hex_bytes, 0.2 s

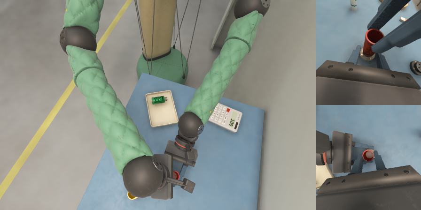R 65 571 -3, 43 90 -2, -4 0 -100, 32. L 69 638 -2, -27 56 -78, -94 0 33, 43. Camera 654, 2 91 41, 100 -2 0

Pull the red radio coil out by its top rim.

8158007D2800800800FF5800800800800800800B1E
